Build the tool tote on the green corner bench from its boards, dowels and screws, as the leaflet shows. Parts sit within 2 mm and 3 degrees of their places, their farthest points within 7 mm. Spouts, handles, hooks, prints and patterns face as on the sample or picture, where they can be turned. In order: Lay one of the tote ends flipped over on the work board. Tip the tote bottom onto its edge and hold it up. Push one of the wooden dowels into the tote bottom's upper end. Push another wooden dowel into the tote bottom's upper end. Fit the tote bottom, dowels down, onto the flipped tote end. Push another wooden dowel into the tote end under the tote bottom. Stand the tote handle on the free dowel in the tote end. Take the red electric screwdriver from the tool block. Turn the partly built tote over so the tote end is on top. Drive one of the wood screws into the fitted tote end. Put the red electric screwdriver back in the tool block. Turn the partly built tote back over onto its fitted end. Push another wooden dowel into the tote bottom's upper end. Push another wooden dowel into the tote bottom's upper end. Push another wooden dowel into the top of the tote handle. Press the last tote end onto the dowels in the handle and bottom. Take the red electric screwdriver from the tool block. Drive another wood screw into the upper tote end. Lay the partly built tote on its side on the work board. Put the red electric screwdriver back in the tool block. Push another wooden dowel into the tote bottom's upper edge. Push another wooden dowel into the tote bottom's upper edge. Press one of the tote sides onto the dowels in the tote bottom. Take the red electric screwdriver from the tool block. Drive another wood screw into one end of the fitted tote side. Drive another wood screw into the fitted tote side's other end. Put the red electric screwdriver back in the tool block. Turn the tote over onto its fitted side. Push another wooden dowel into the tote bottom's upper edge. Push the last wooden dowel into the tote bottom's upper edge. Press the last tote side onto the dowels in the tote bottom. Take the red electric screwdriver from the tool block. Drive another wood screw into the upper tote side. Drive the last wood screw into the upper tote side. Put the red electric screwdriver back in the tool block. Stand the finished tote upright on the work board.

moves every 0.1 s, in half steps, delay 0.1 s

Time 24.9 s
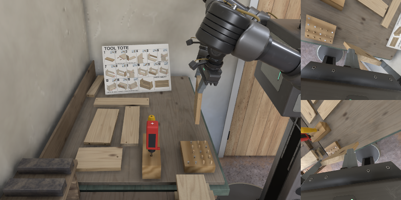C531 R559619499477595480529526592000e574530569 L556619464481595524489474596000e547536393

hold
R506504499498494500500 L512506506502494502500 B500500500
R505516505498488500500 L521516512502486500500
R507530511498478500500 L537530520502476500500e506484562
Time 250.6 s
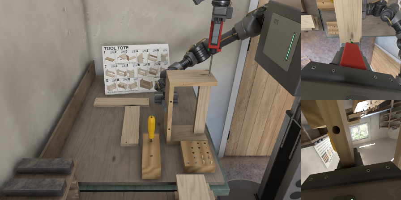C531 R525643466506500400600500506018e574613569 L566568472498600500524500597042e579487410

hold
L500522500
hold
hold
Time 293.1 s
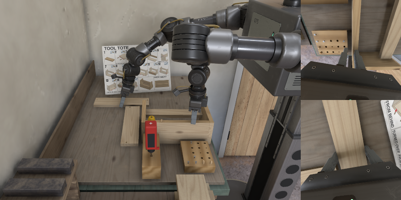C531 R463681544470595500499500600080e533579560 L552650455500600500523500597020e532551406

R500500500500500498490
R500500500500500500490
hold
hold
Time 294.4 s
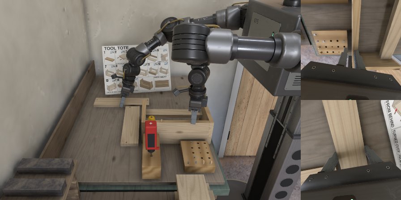C531 R463681544470595499499500600080e533579560 L551650455500600500523500597020e532551406

R502460498 L490472492500498500540
R508440490 L468456474500494500540
R521434477 L447450455500492500530
R538434459 L433448441500488500500
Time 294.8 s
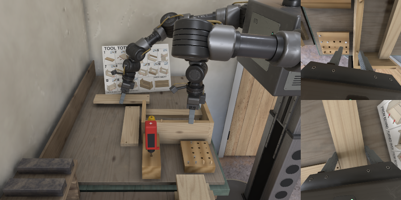C531 R464675543470596499499500600080e532574563 L549646453500600500521500598049e532547402

R554440439 L428448436500488500500
R562444431 L428450436500488500500
R566446428500500498500e496454499 L427448439500488500500
R564446430e494458491 L427448441500488500500
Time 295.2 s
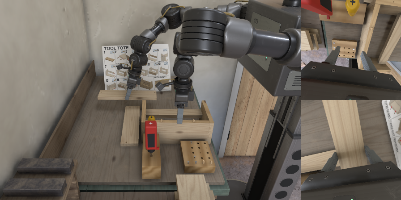C531 R475661531470595500499500600080e533564569 L532634439500600500512500599064e535538386

R564446430e493464485 L427448441498488500500e521460458
R564448430e492468481 L429450438498488500500e522462460
R565448426e489466470 L429450438500488502500e520468469
R567454425e487472460 L434458443500490502500
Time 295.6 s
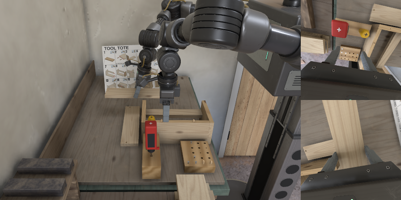C531 R488650517470595499499500600080e532556567 L517623427501600500504500600064e539530376

R569458423e488470454 L439468448500490500500
R573468422 L460494466
R572476420 L480516484
R574486418 L493518495
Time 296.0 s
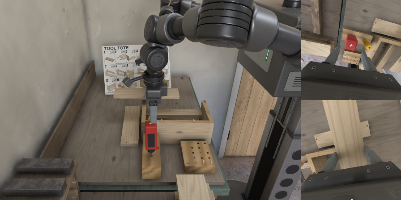C531 R502643501470596499499500600080e529550558 L507619418501600501498499600064e542527372

R574494418500502500500e488472402
R576496417e492470393
R576496417e498468392
R576498419e506474388
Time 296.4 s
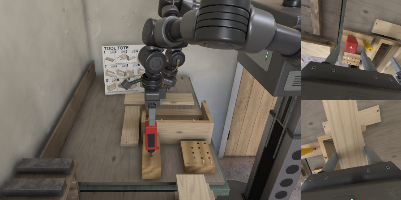C531 R515641487470595500500501600080e527546539 L506621418501600500498500600064e541529373

R572500420e512480389 L502500502
R564506430
R554514441
R535524463
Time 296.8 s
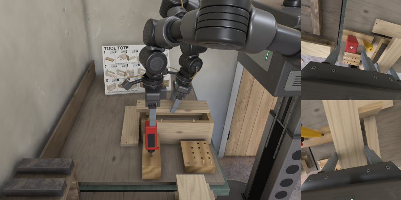C531 R530642469470596500500500600080e528543517 L507621418500600500498500600064e541529372

R517530484
R505522497
hold
hold
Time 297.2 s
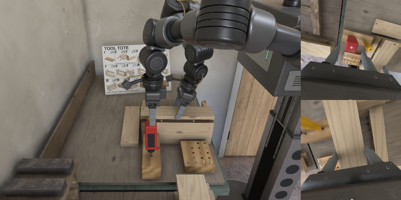C531 R534647466471596500500500600080e529547510 L507621418500600500498500600064e541529372

hold
hold
hold
hold
L500498502
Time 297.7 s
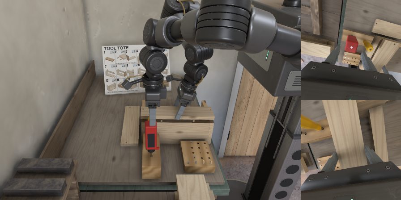C531 R534647466471596500500500600080e529548510 L507621418500600500498500600064e541529372

hold
hold
hold
R504502501
R506504501
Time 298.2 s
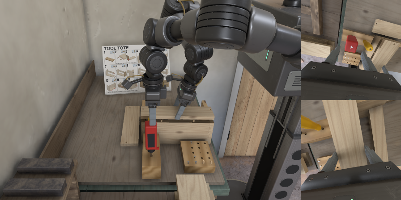C531 R534647466471596500500500600080e529548510 L507621418500600500498500600064e541529373

hold
R502500500
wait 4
R502498502
hold
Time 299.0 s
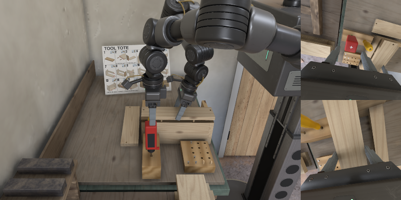C531 R534648466471596500500500600080e529548510 L507621418500600500498500600064e541529373

hold
hold
R500504500500498502500
R498512500
R498516500
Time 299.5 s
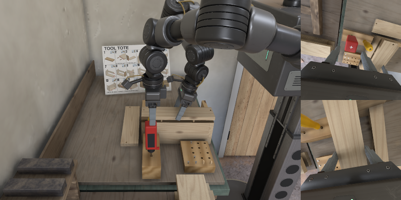C531 R534648466470595500499500600080e529548509 L507621418500600500498500600064e541529373

R500512500
R500508500
hold
hold
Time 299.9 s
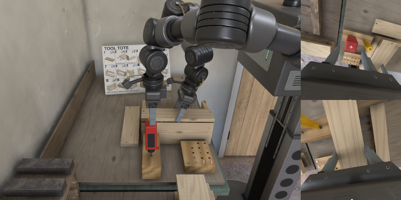C531 R534650466470595499500501600080e529550510 L507621418500600500498500600064e541529373

R500504500 L500500498
hold
R500504500502500500515
R500502500
R502494500500500502500
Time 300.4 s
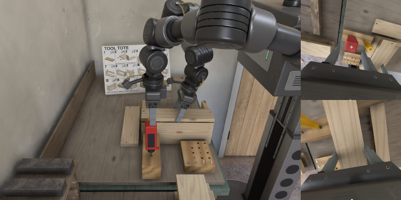C531 R534650466470595499500501600080e529550510 L507621418500600500498500600064e541529372

R506484501
R510474500
R511470502
R508476500
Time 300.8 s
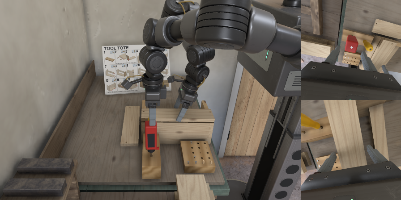C531 R535647466469595499500500600095e530548509 L507621418500600500498500600064e541529372

hold
hold
hold
hold
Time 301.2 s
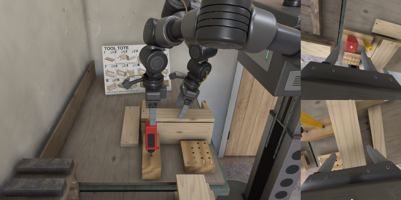C531 R536644466469595499500500600095e530546509 L507621418500600500498500600064e541529372

R501500494500500500460
R499500486500500500460
R498500480500500500460
R498500480500500500460
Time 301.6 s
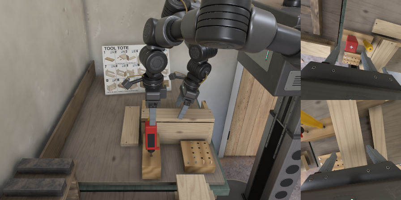C531 R536645465469595500500500600085e530546508 L507621418500600500498500600064e541529372

R498502482500500500460
R498502482500500500460
R498500482500500500460
R498502482500500500473
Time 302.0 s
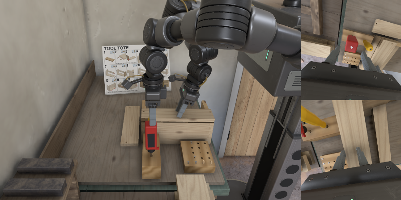C531 R535645461469595500500500600027e531547505 L507621418500600500498500600064e541529372

R499510488
R499518496
R500522500
R500524502
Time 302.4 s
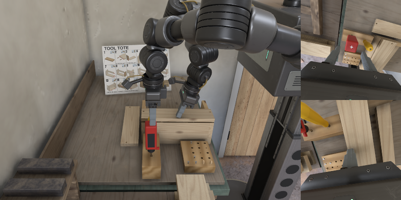C531 R535647458469595500500500600000e531548503 L507621418500600500498500600064e541529372

R500532502
R500536502
R500536502e501522494
R500532502
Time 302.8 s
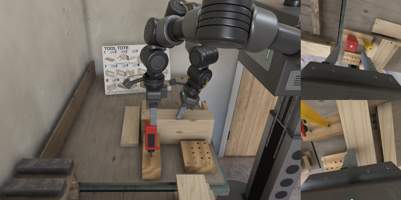C531 R535648458468595499500500600000e531550503 L507620418500600500498500600064e541529372

R500520502
R500506502
R500504502
hold
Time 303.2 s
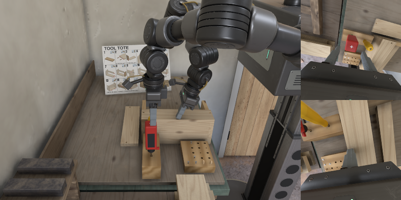C531 R535648458469595500500500600000e532549502 L507621418500600500498500600064e541529372

hold
hold
hold
L494522501498498500500
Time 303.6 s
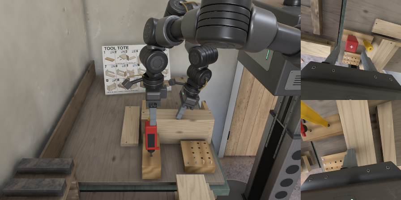C531 R535648458469595500500500600000e531549502 L507620418500600500498500600064e541528372

L492544502498496502500
L494564501
L496572501
L498576500
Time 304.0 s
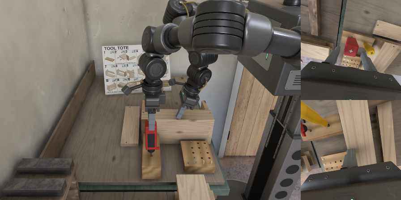C531 R535648458469595500500500600000e531549502 L506628418499600500497500600064e539533373

L500576500
L500568500
L500554500
L500532500
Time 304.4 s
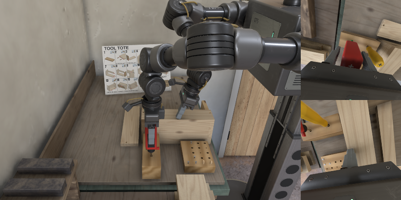C531 R535648458469595500500500600000e531549502 L506643418500600500497500600064e537544375

hold
hold
hold
L498500500500500500460
L498500500500500500460
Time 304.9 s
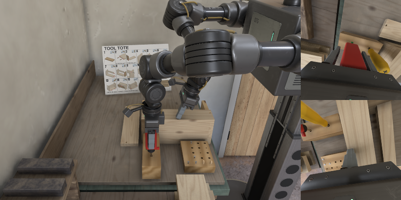C531 R535648458469595500500500600000e531549502 L506647418499600500497500600064e536547375

L500500500500500500460
hold
L500500500500500500460
L500500500500500500490
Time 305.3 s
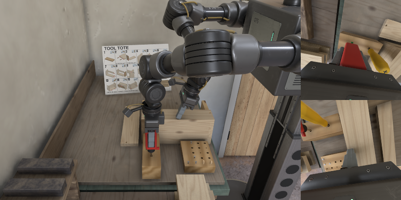C531 R535648458469595500500500600000e531549502 L506647418499600500497500600042e536547375

L500500500500500500490
L500500500500500500490
hold
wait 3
L500478500
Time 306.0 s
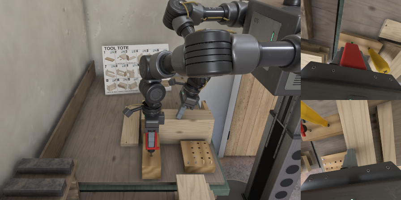C531 R535648458469595500500500600000e531549502 L506647418499600500497500600042e536547375

L500454500
L498428502e509448496
L500414502e512436499
L500418500
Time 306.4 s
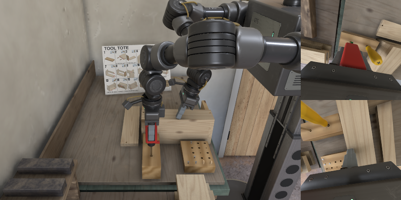C531 R535648458469595500500500600000e531549502 L506637418499600500497500600042e537542374

L500436500
L500466500
hold
L500498500
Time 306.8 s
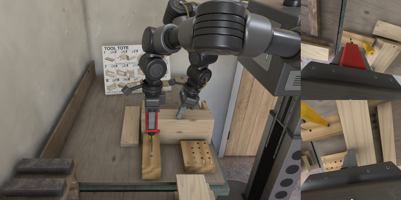C531 R535648458469595500500500600000e531549502 L506627418499600500497500600042e540532373

hold
hold
R498486502498500500540 L517498513500502500500
R498472509494500499540 L539496528500506500500
R498474527481498498540 L568496546500510500500
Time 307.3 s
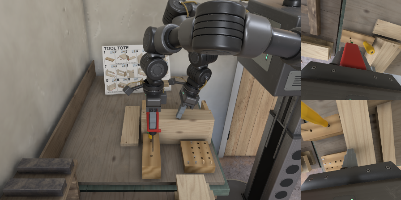C531 R535646459469595499500501600000e531548503 L508627419499600500498500600042e540532373

R500488547469496497540 L587496560500512500500
R500496562460494497540 L597496568500514502500e493492532
R500498564458494497532 L600496572500516502500e491486543
R500498562458494495500 L600496570500516500500
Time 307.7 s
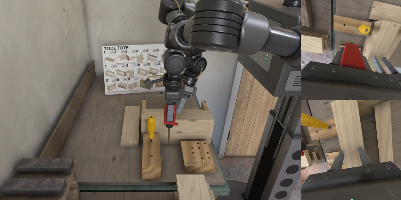C531 R535643468471593477497523597052e527549525 L525626431498600500507500600042e539531376

R501498559458494495500 L601498565500514500500
R499496558460494495500 L591506559500514500500
R499494560460494495500e584574700 L580518554500512500500
R499494560457494493500e605568683 L553532535500508500500
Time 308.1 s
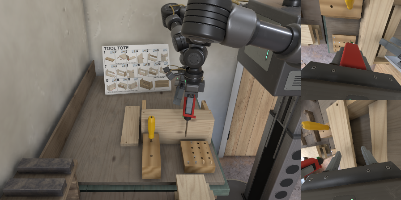C531 R535643480476584451495549587063e532562566 L544627444497600500517500599042e536530389

R499496560457494493500 L524540517
R498500556458492495500 L507528503
R499506549458492495500
R499516543457492493500
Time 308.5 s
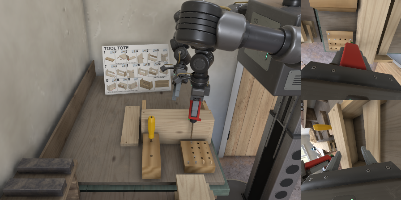C531 R534642492482567428494572569063e553574598 L549634447497600500519500598042e534536397

R501526539459492493500 L500498500
R502536534459492493500
R500546529459492491500
R501552524459490491500
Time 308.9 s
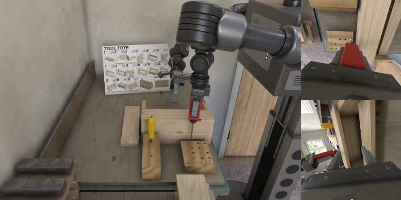C531 R534648499489545411494589546063e568582608 L549634447497600500519500598042e534536396

R503552522459490493500
R503552522459490493500
R505550521463490492500
R505536505474494494500
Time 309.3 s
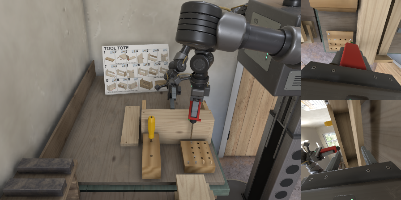C531 R534659504497519402497598519063e571595605 L549634447497600500519500598042e534536396

R504522489485496495500
R501508485
R500502492498500500500
hold
